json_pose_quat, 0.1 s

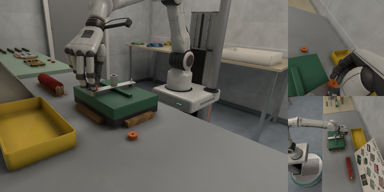R 693 93 937, 0 -1 -100, 82 57 0, 19, tips 22 46 177, 34 88 178, 9 85 178, -14 61 79, -31 59 72. Camera 1016 686 1145, -65 -67 -35, -73 68 4
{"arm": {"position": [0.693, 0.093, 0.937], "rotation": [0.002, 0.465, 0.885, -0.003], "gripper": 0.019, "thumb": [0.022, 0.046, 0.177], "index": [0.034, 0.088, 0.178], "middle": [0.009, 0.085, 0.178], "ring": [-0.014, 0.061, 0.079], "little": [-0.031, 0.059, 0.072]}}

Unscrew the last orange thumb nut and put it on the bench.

{"arm": {"position": [0.694, 0.092, 0.937], "rotation": [0.000, 0.339, 0.941, 0.000], "gripper": 0.005, "thumb": [0.020, 0.057, 0.174], "index": [0.033, 0.083, 0.177], "middle": [0.009, 0.079, 0.176], "ring": [-0.015, 0.061, 0.079], "little": [-0.030, 0.059, 0.073]}}
